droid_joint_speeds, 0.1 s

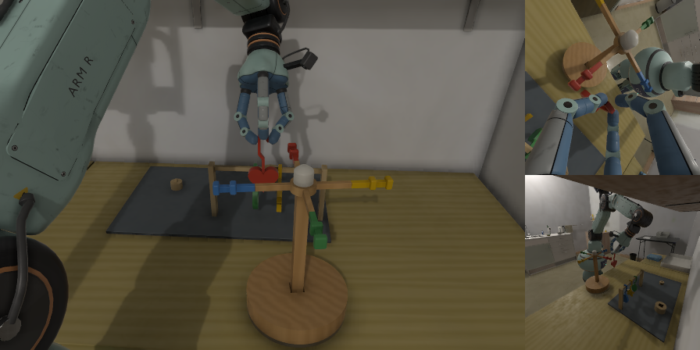R joints 38 37 70 -12 105 -143, 310 -325 291, -65 16 -74, -13 94 32, 17, tips 0 -17 146, 11 6 145, -16 10 146. Torso joints 286. Base. Camera -265 -177 550, 84 -21 -50, -25 -97 0

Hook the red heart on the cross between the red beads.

[-0.01, -0.06, 0.07, -0.10, -0.11, -0.13, 0.99, 0.000, 0.000, 0.000, 0.000, 0.000, 0.000, 0.000, 0.000, 0.000, 0.000, 0.000, 0.000, 0.00]
